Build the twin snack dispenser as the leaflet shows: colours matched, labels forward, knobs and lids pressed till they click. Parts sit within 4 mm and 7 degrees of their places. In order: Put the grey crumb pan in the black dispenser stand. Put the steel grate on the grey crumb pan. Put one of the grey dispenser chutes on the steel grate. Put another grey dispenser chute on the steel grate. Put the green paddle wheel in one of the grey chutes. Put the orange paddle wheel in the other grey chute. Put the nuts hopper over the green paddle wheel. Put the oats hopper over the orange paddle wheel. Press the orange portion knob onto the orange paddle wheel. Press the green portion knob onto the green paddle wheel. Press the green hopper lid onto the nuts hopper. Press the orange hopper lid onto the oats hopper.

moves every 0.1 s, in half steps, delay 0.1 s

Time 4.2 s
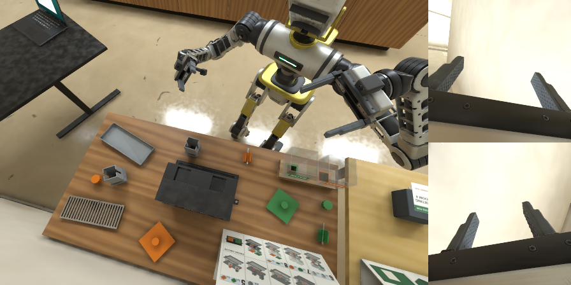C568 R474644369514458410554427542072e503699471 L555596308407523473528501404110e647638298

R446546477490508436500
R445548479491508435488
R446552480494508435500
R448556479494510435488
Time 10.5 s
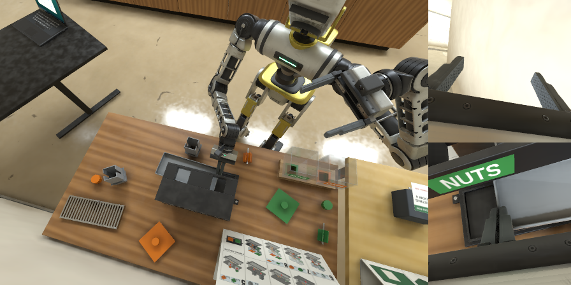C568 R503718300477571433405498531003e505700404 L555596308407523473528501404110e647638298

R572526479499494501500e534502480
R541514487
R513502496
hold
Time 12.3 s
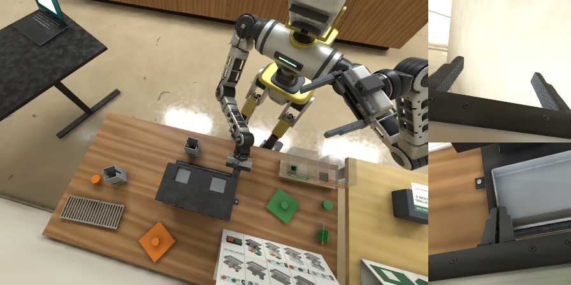C568 R521729294480570431403497525003e513702401 L555596308407523473528501404110e647638298

R500502500500500500518
hold
hold
hold
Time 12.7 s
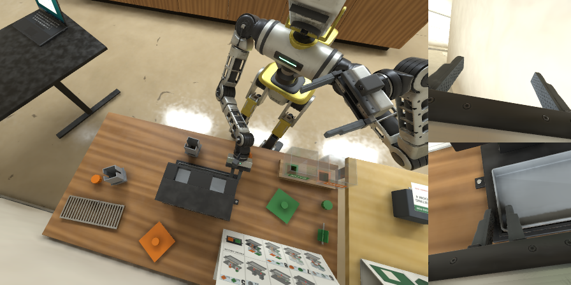C568 R521729294480570431403497525021e513702401 L555596308406523473528501404110e647638298

R500498503
R503488514
R507474527
R510460538
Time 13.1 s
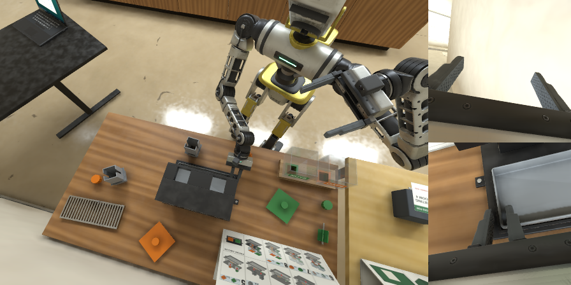C568 R522727296480570431403497525021e513702401 L555596308406523473528501404110e647638298

R511452545
R511454545
R510462538
R506476523
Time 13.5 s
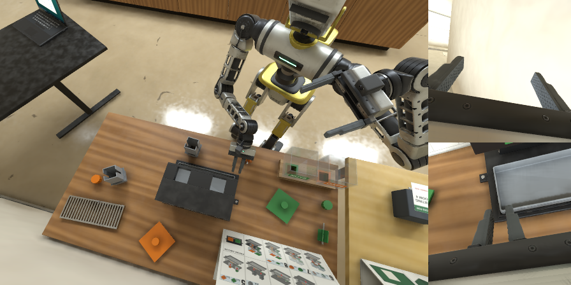C568 R524719304480570431403497525021e511704406 L555596308406523473528501404110e647638298

hold
hold
hold
B499500499
B492500494
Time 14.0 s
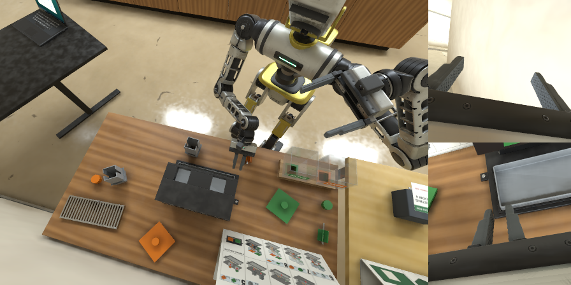C568 R524716307480570431403497525021e511704407 L555596308407523473528501404110e647638298

B480500484
B465501472
B453502462
R500498503 L501498504 B444502455
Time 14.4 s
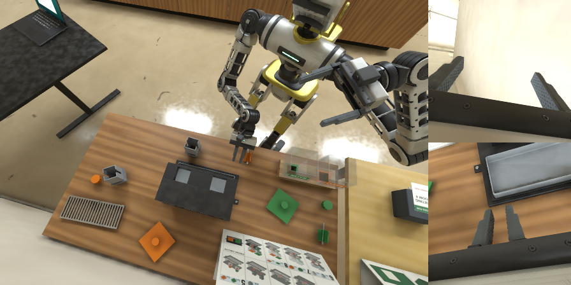C568 R525716319476570433405497531021e516704416 L555596318405523479522501402110e647638301

B439502451
L499500501 B438503449
B441503451
B447503456
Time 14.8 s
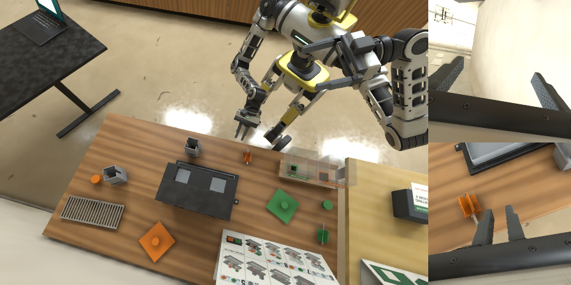C568 R529715348466570437410497544021e534704445 L559596343403523493508501400110e647638312

B456502464
B468501473
L500502497 B482500485
R500502497 L499502496 B496500494
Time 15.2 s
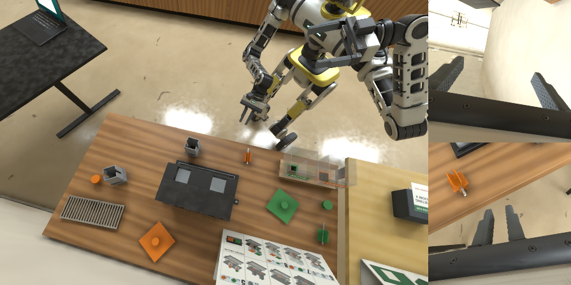C568 R535715367460570440415497553021e551704465 L565596359403523502498501400110e649638320

B507500497
B516500493
B523499488
B530499483
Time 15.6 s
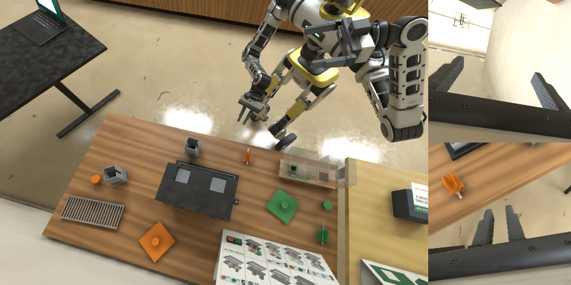C568 R532715366459570441416497554021e550704465 L562596358403523504497501400110e645638319

B537499479
R497502500 B545499476
B551499472
B556499469
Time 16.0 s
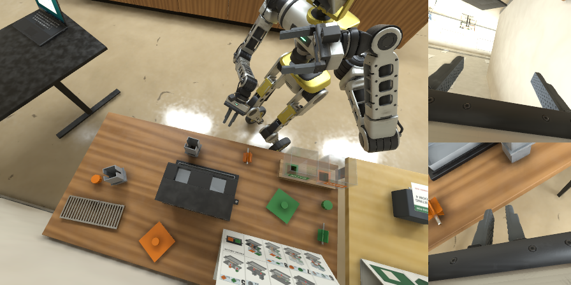C568 R511715364456570444420497560021e538704462 L540596353403523510490501401110e625638310

L499500501 B561498466
B565498465
B568498463
B571497461
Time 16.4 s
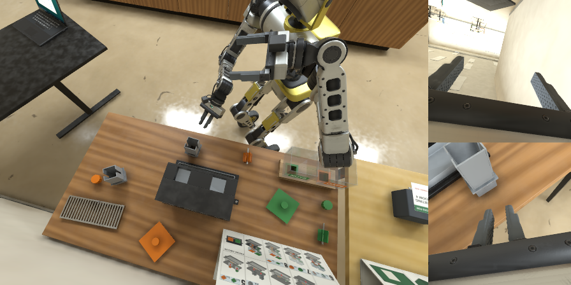C568 R480716362450570449426497567021e518704457 L507596349405523520480501402110e589638298

B572497460
B572497461
B572498461
B571498462
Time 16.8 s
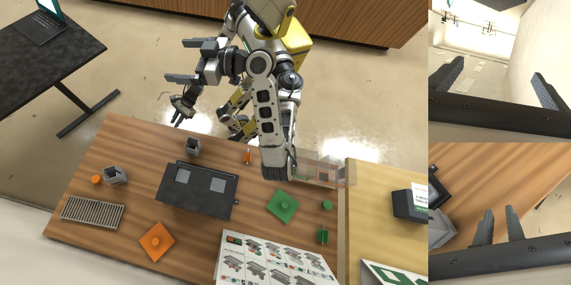C568 R444716365445570455435497576021e493704455 L470596348408523531468501405110e545638288

B568498463
B564497465
B560498467
B555498469
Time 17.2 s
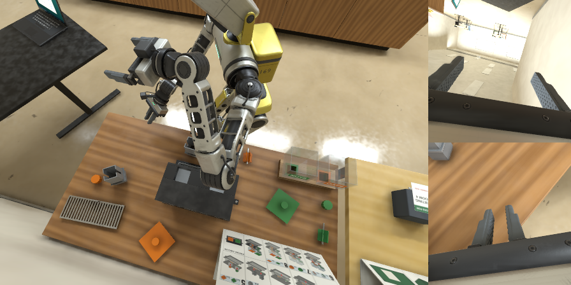C568 R411716370440570461443497582021e469704455 L435596351412523541458501409110e502638283

B550499472
B544499476
B537500481
B529500484
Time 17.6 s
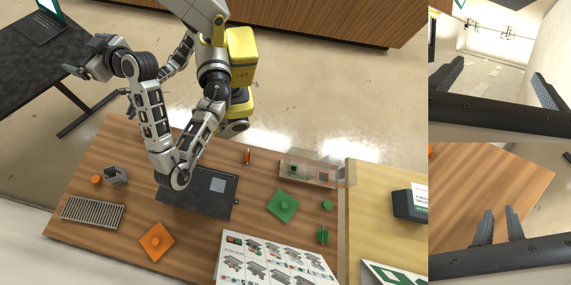C568 R390716376437570466449497586021e452704456 L412596356415523547452501412110e470638283

R501498499 B521500488
B513500493
hold
hold
